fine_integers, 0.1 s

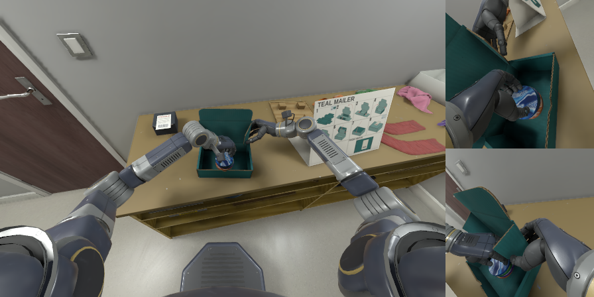R 560 -105 937, -24 79 -56, 96 28 0, 42, tips 15 17 124, 21 74 125, 2 75 125, -13 71 122, -28 70 110. L 502 -18 864, 0 0 -100, -58 81 0, 44, tips 15 -17 125, 20 -76 125, 5 -77 125, -13 -77 122, -27 -79 109. Base. Head -1 51. Camera 108 -1 1414, 63 -1 -78, -1 -100 0
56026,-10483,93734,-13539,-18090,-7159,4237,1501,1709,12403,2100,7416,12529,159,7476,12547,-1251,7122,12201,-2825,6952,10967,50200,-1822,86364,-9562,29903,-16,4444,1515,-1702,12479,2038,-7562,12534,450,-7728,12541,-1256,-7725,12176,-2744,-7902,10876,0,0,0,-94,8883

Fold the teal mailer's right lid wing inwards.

55734,-13288,93744,-13540,-18064,-7136,5409,1503,1480,12448,2099,8514,12400,462,7793,12476,-1162,7992,12040,-2723,7743,10962,50088,-1762,85338,-9562,29933,12,2928,1512,-2145,12478,2111,-7518,12541,351,-7646,12541,-1253,-7731,12174,-2735,-7907,10873,6,-10,0,-101,8882
